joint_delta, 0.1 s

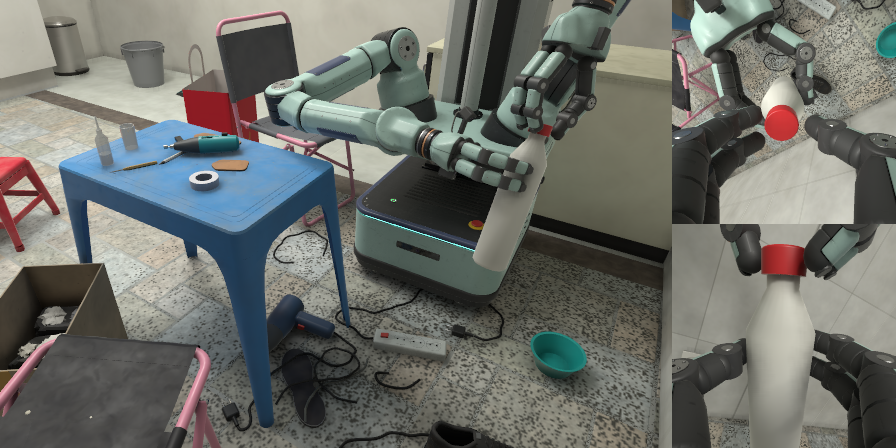R joints 24 92 74 105 36 -9 -62, 593 276 645, 24 97 0, 91 -22 36, 50, tips 0 -42 176, 15 31 177, -15 31 177. L joints -3 2 1 108 -36 60 -45, 556 285 731, 35 -8 -93, -71 62 -33, 43, tips 0 33 177, 15 -32 178, -15 -32 178. Torso joints 79. Camera 1383 370 1011, -72 -43 -54, -52 86 2

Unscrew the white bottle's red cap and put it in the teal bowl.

R500500500500500500500486t500534490i500473490m500474492 L504501506499497498294501t500500500i500499500m500500500
